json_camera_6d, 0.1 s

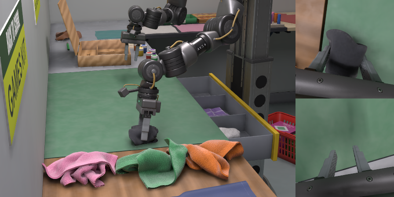R -79 -191 2149, -12 94 31, -98 -6 -21, 36. L -17 116 1479, -12 98 12, -17 -14 98, 62. Base. Camera 1437, -1 -94 -34
{"right": {"position": [-0.079, -0.191, 2.149], "rotation": [0.176, 0.333, -0.926, -0.977, -0.059, -0.207], "gripper": 0.036}, "left": {"position": [-0.017, 0.116, 1.479], "rotation": [-0.978, -0.098, -0.183, -0.168, -0.144, 0.975], "gripper": 0.062}, "base": [0.000, 0.000, 0.000]}

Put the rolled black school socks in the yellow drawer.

{"right": {"position": [-0.079, -0.191, 2.149], "rotation": [0.176, 0.332, -0.926, -0.977, -0.059, -0.207], "gripper": 0.036}, "left": {"position": [-0.017, 0.117, 1.480], "rotation": [-0.978, -0.100, -0.183, -0.168, -0.143, 0.975], "gripper": 0.057}, "base": [0.000, 0.000, 0.000]}
